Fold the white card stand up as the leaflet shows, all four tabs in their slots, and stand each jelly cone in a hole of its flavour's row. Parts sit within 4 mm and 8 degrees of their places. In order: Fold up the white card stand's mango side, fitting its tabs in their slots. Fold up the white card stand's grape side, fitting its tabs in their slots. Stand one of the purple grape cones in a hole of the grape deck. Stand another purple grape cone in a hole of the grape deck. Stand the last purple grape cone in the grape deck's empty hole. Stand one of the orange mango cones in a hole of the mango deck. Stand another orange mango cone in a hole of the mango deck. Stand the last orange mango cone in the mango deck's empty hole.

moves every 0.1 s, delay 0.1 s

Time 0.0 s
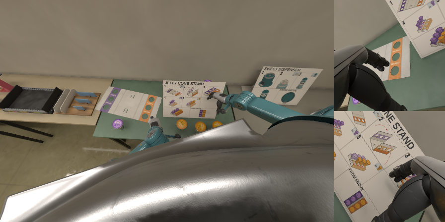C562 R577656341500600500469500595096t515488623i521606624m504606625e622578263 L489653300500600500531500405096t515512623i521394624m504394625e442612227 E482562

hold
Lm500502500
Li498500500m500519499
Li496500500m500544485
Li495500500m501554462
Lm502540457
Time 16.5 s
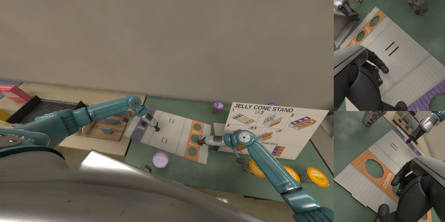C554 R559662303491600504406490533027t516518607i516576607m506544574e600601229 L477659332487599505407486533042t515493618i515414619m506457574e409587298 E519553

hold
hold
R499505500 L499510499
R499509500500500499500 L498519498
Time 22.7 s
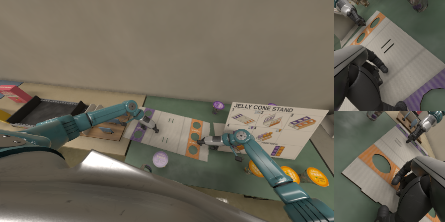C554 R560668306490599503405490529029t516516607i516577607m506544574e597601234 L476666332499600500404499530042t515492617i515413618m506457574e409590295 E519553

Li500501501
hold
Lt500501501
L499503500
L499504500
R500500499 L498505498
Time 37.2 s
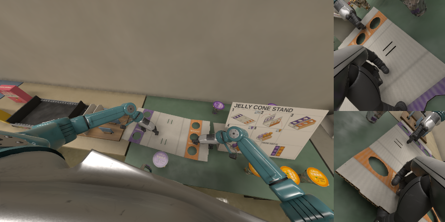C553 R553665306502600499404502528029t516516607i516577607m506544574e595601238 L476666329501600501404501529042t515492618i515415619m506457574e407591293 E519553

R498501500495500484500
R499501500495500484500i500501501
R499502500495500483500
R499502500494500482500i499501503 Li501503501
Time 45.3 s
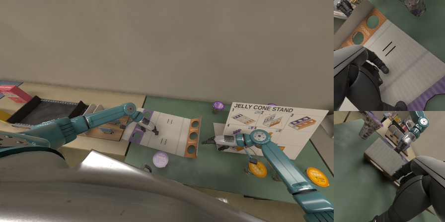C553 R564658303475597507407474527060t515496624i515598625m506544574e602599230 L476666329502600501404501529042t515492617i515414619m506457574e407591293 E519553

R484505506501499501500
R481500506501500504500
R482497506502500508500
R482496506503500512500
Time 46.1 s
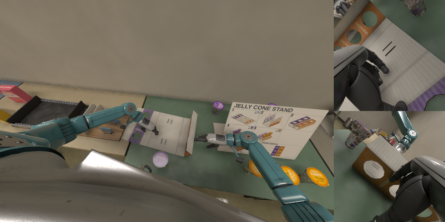C553 R549656308452587514417450524058t515496624i515595626m506544574e592604234 L476666329501600501404501529042t515492618i515415619m506457574e407591293 E519553

R469494510501500505500i500506498 Li500493501
R467497510i500508498
R467498510i500510498
R468501510i500511498
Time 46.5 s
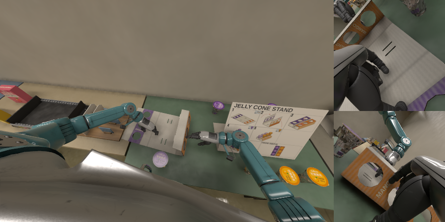C553 R538655311446583515420444523057t515496624i515592626m506544574e588605236 L476666329501600501404501529042t515492618i515415619m506457574e407591293 E519553

R470504509i500511498
R471504509i500510497
R473502508e488500509
R475499507i500502499e491500508 Li500492501
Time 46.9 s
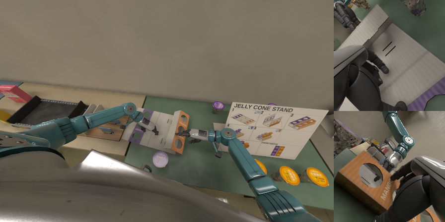C553 R525655315446583515420444523062t515496624i515603624m506544574e580606241 L476666329501600501404501529042t515492618i515415619m506457574e407591293 E519553

R479494507i500498501
R481489506500500499500i500494502
R482488506t500504501
R485493505499500498500t500508502i500496501
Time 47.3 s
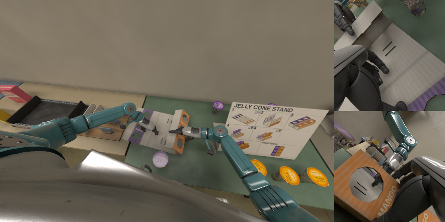C553 R517652317447584515420445523067t515489623i515601625m506544574e578606242 L476666329501600501404501529042t515492618i515415619m506457574e407591293 E519553

R488502504499500495500t500509502
R492507503498500492500t500511502i500499500
R495507502497500489500t500512502
R497505501496500486500t500512502
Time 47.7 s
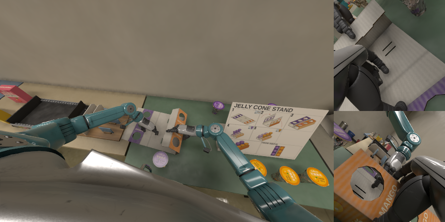C553 R514653318455588513415453524064t515492623i515599625m506544575e578605245 L476666329501600501404501529042t515492618i515415619m506457574e407591293 E519553

R497505501495500485500
R497505501495500485500t500510502i500498501
R496505501495500484500t500510502 Li499491501
R495506502496500484500i500496501
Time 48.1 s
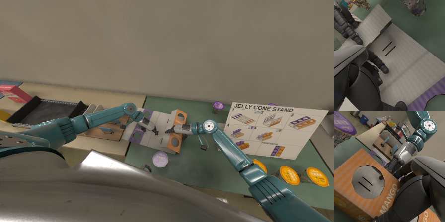C553 R514655318475596507407474527061t515496624i515600625m506544575e579603249 L476666329501600501404501529042t515492618i515415619m506457574e407591293 E519553

R494507502496500485500t500508501
R494508502496500487500i500495501m500499499
R493509503496500488500t500507501
R493508503497500491500t500506501 Lt500502501
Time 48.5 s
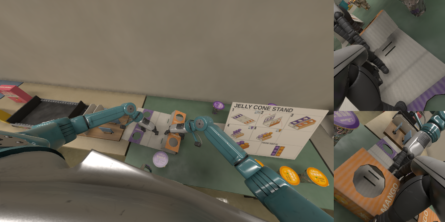C553 R512657319494600502404494528058t515498625i515599625m506544574e575600255 L476666329501600501404501529042t515492618i515414619m506457574e407591293 E519553

hold
Ri501496500
Rt501506501 Li500492501
hold
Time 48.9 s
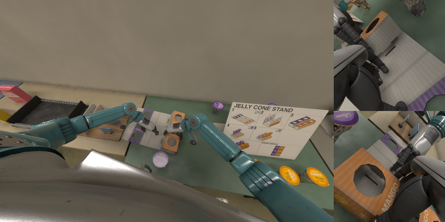C553 R511659319500600500404500528058t515497625i515598625m506543574e573599257 L476666329501600501404501529042t515492618i515413619m506457574e407591293 E519553

Rt500505501 Li501493501
R500503500 Lt500502500
R501505500i500497501m500501501
R501507500
R501508500 Li500494501
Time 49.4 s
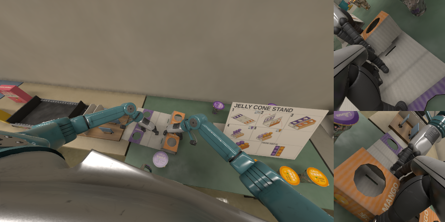C553 R511659319500600500404500528058t515497625i516597625m506544574e573599257 L476666329501600501404501529042t515492618i515413619m506457574e407591293 E519553

R501509500t501504501i500498501
R502509500
Rt500504500i499498500 Li500494501
R502507499t500509501i500491501m500499498
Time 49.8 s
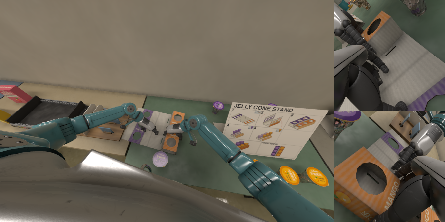C553 R511660319499600501404499527059t515496625i515597626m506544575e572600257 L476666329502600501404501529042t515492618i515413619m506457574e407591293 E519553

Rt500518502i500482502m500500497
Rt501525501i501475501m500500497 Li500495501
Rt500521501i501480501m500500497
Rt501530500i502471500m500500497
Rt501532499i502470499m500500497 Lt499501500
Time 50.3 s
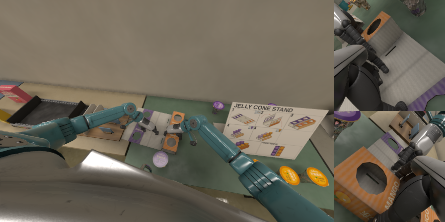C553 R511660319499600501404498527055t515499625i515594626m506545573e572600256 L476666329502600501404501529043t515492618i515413619m506457574e407591293 E519553

Ri502470499m500500497
R502508499i501471499m500500497
hold
hold
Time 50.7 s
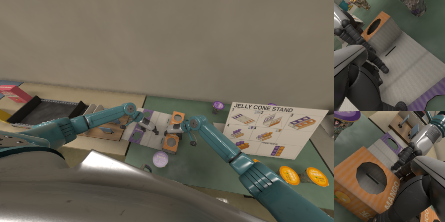C553 R511660319498600501404498527054t516500625i516591627m506547571e573600256 L476666329502600501404501529043t515493618i515414619m506457574e407591293 E519553

R502507499i501473499m500500497
R502505499 Lt500501500i501496500
hold
R502504499
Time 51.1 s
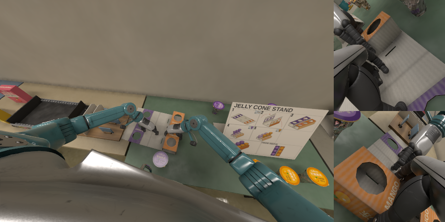C553 R511660319498600501404498527053t516500625i515588627m506548570e573600256 L476666329502600501404501529043t515493618i515414619m506457574e407591293 E519553

Rm500500497 Li500496501
R501503500
R501502500
Lt499500500i500497501
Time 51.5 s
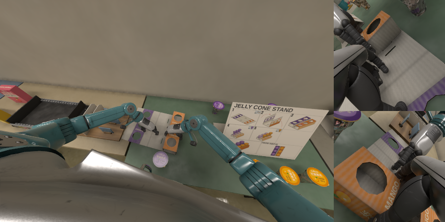C553 R511660319499600501404499528052t515501625i515588627m506548569e573600256 L476666328501600501404501529043t515492617i515413618m506457574e407591293 E519553

R501501500
hold
Li500497502
hold
R500503500 Lt500499500
R500505500 Li501498501
R501507500
R501509500t500523501i501482500
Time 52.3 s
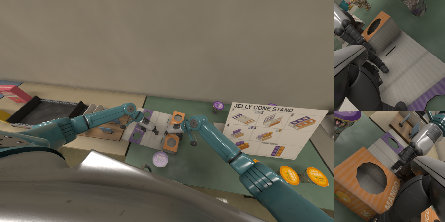C553 R511660319499600501404499528053t515501625i515588627m506548568e573600256 L476666329502600501404501529043t515492617i515413619m506457574e407591293 E519553

R501510500t500508501i501494501m500500499
Rt500499500i500501500m501500500
Ri500501500m500500501 Lt500498500
R501511500t500499500i500502500m500500501
Ri500502501
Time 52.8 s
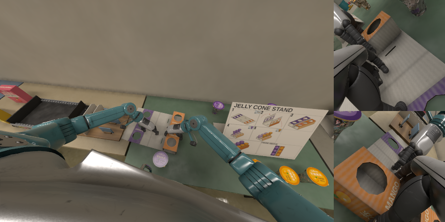C553 R511661319498600501404498527057t515497624i515590627m506548568e572600256 L476666329502600501404501529042t515492618i515413619m506457574e407591293 E519553

R502509499t500499501i500502501 Li500499502
hold
Li500500502
Rt501503501i500505499m500496506
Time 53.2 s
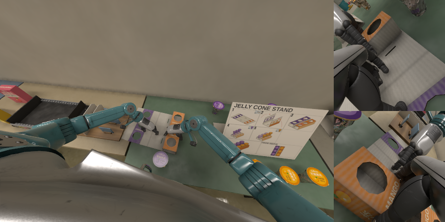C553 R511661319498600501404498527066t515491624i515596627m506548568e572600256 L476666329502600501404501529042t515492618i515413619m506457574e407591293 E519553

Rt501509502i500501500m500495505
Rt501514503i500493502m500497501 Li501500501
Rt501518503i500486502m500500497
Rt500515502i500489502
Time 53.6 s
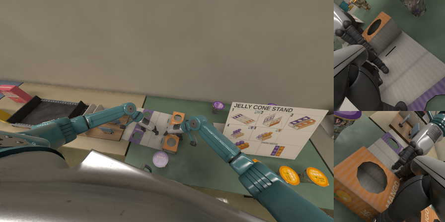C553 R511661319498600501404498527060t515494625i515595627m506544573e572600256 L476666329502600501404502529042t515492618i515414619m506457574e407591293 E519553

Rt500512502i500495501
Rt500507501i500499500m501500497 Li501500500
Rt500512502i500493501 L500507499
R502507499t500521503i500485502m500500497 L500505499
R502505500t501531502i501476502m500500497 L501502499
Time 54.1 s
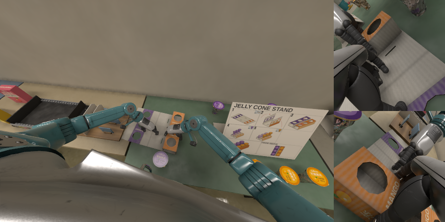C553 R511661319498600501404498527058t515496625i515593627m506546570e573600256 L476666329501600501404501529042t515492618i515413619m506457574e407591293 E519553

R502504500t501532501i501474501 L501500499i501501501
Ri502472501m500500497 L501495499
Ri502472501m500500497 L501489499
R503504499t500529501 L497487503500500500500t500501501i500505493
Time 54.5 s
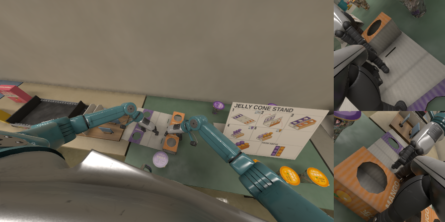C554 R511661319499600500404499527054t515500625i516592627m506546567e573600256 L476665328500600501404500529041t515491618i516414619m506457574e407590293 E519553

R506504499 L489493507499500498500t500501500i499505492
R511504498 L485499508498500497500t500501500i499504492
R518504497t501529501m500499498 L483501508499499497500i500504494
R524504495 L483500509499499497500t501491499i501506500m500500499
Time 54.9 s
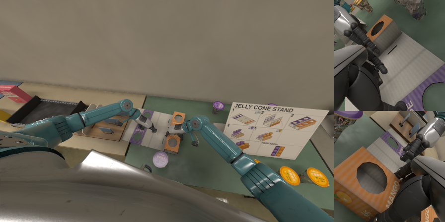C554 R515661318499600500404499527054t514500625i516592627m506546565e575600254 L471662331504600499404504529038t515492618i515421609m506457574e404588292 E519553

R527504495 L482500509499499497500t500498497i500501498m500500501
R528504495t502529501m500499498 L483501509498499497500t500496491i500500498m500500501
R529504495 L484502508498499497500i500499498
R528504495 L489501506t501497493
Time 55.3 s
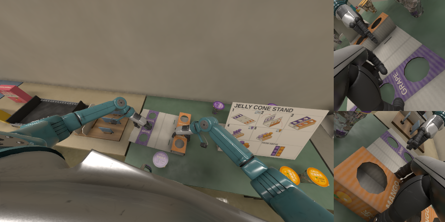C554 R525661316499600500404499528054t514500625i516592627m506545563e582600251 L464662334508600497404509527032t515486610i516423608m506457575e403587292 E519553

R526504496 L495501502500500499500t500496501i501504499m500500499
R521504496 L499500501t501498498i500499500m500500499
R516504497 Lt500499498i500499500m500500499
R510505498 Lm500500501
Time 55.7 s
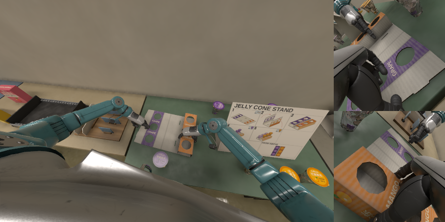C554 R533661315499600500404499528053t514500625i516592627m506545563e587600249 L463662335509600497404510527028t516483608i516424607m506457574e402587292 E519553

R504506499t503529501i500474501 Lm500500501
R501507500
hold
hold
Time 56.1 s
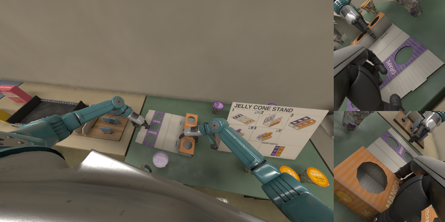C553 R534661315499600500404499527054t515500625i516594627m506545563e587600249 L463662335509600497404510527029t516483607i516423607m506457575e402587292 E519553

hold
R501507499
hold
L500501501
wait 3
L501507500
L501514499500499499500
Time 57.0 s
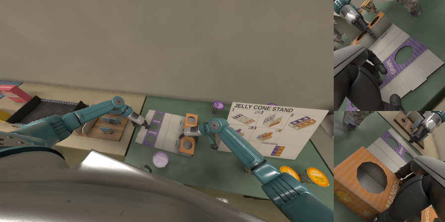C553 R534661315499600500404499527054t515500625i516594627m506545563e587600249 L463663335509600497404510527029t516483607i516423607m506457575e403588292 E519553

L501517498
Rt504529501 L501516498
R500507500 L503511498499499500500
R499507500 L504505498
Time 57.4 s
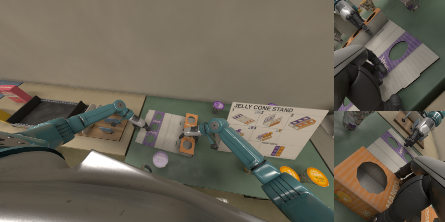C553 R534661315499600500404499527054t515500625i516594627m506545563e587600249 L464669334510599497404511526029t516483607i516423607m506457575e406591291 E519553

R498507500 L506502498
R498507500 L509502497
R498507500 L510502497
R497507500 L512502497500500499500
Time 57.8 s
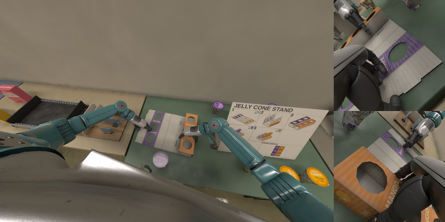C553 R533661316499600501404499527055t516499625i516593627m506545562e587600249 L466669334509600497404510525031t516485607i516423607m506457575e406591291 E519553

Rt501530501 L512501497
R497507500 L510500496
L510496496499501499500t500495498
L510490496t500494498
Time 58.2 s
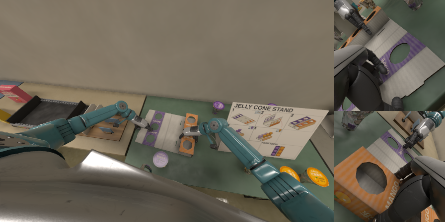C553 R533661316499600501404499527055t515497625i516591628m506545562e587600249 L467668333509600498404509525034t517488609i516423607m506457575e406591291 E519553

L511483497500500500500t500492497
L512479497500500502500t499491496
L515477496500500503500t498490495e493489506
R497507500 L518477495501500504500
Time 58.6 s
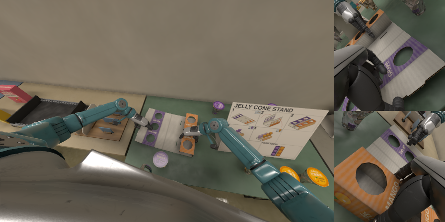C553 R534661316499600501404499527056t515496625i516590628m506545562e587600249 L467662333505600499403505525033t518488609i516423607m506457575e403588292 E519553

R497507500 L522478494501501506500t498490494
R498507499 L523479493501501506500t497490494
R498507499 L515486495500500502500t497489493
R498507499 L502496498498500496500
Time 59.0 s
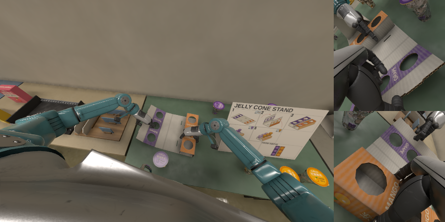C553 R534661316498600501404498527056t515496625i516589628m506545562e588600248 L471652332496600502403495525028t516483607i516423607m506457575e401583295 E519553

R499507499 L487507502496501490500
L478516505496501487500
R500507499 L480524505496500486500t499500498
L486529504497500487500t501506502
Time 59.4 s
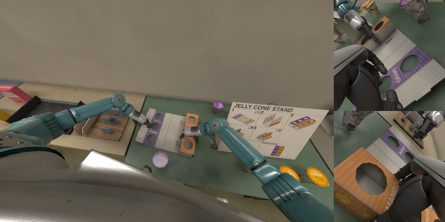C553 R534661315498600501404498527056t514496625i516590628m506545563e587600248 L465657333512599497404512526021t515475603i516423607m506457575e400585292 E519553

L494528502498500490500t501508503
L498523501499500494500t501507503
L500514501
hold
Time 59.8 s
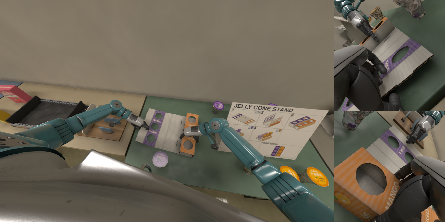C553 R534661315498600501404498527056t514496625i516590628m506545563e587600248 L464667334522597494406523525028t516483606i516423607m506457575e406591291 E519553

hold
L500500500
hold
L503501500
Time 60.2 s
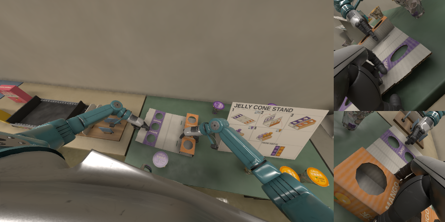C553 R534661315498600501404498527056t514496625i516590628m506545563e587600248 L464667334522597494406523525029t516483607i516423607m506457575e406591291 E519553

L508502499500500501500
L512503499500500503500
L512502499501500506500
L509500499503500510500
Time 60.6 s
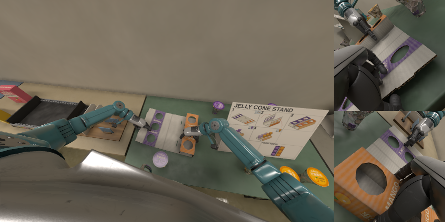C553 R534661315498600501404498527056t514496625i516590628m506545563e587600248 L468668333517598495405518525029t516483607i516423607m506457575e407592291 E519553

L506497499504500514500
L505495500504500516500
L505496500504500516500
L505497499504500516500i499498502e502491511
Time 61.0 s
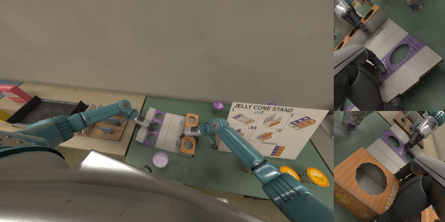C553 R534661315498600501404498527056t514496625i516590628m506545563e587600248 L469666333499600500403499526029t516484607i517424606m506457575e405589293 E519553

L505497499504500516500
L504498499504500516500i499496503
L503499500504500517500t500498499i499495503
L503500500504500517500i499494504
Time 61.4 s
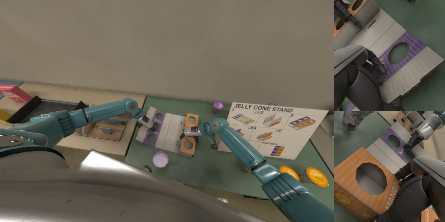C553 R534661316498600501404498527056t514496625i516590628m506545563e587600249 L469664333478597506406477525029t516485608i517426605m506457575e407586297 E519553

L503501500504500517500i498494504
L503502499505500518500t499497498i498493504
L504503499505500518500i498492505
L509504498504500516500i498491505
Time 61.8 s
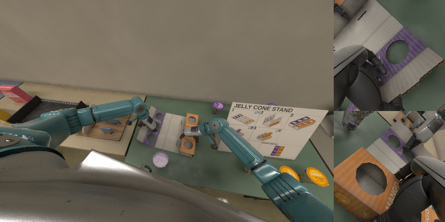C553 R534661316498600501404498527056t514496625i515590628m506545563e587600249 L470663333455588512415453523027t516484608i517427606m506457575e413587302 E519553

L515504497503500512500t499498498i498490505
L522505495501500505500t499498497i497487504
L526506493499500499500i498487503
L528506492497501494500i498489502
